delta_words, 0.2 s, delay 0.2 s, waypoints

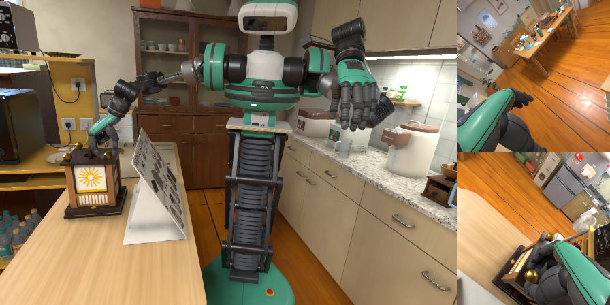R -392 300 819, 14 99 7, -94 15 -32, 20, tips 14 29 124, 24 62 124, 6 64 125, -10 42 56, -22 42 51. L 263 99 586, 0 100 0, 10 0 99, 96, tips 15 12 123, 21 -106 124, 4 -106 125, -13 -107 122, -28 -104 102. Base. Camera 1367, 2 32 95, 100 -6 0

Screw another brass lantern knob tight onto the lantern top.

R right 0 cw 1 close 14t502509498i500498500m500495498r500501500l501500500 L right 0 tipaway 0 B500500500
